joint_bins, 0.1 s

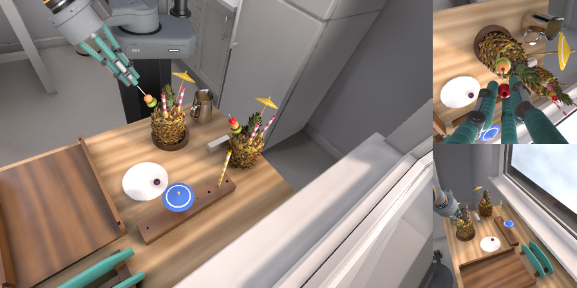R joints 69 -55 1 136 27 61 -111, 377 -45 249, 14 53 -84, -79 57 23, 20. Torso joints 776. Base. Camera 926 -19 638, -57 29 -77, 27 95 15

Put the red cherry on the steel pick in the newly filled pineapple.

128 128 128 130 130 126 127 38 128 128 128 128
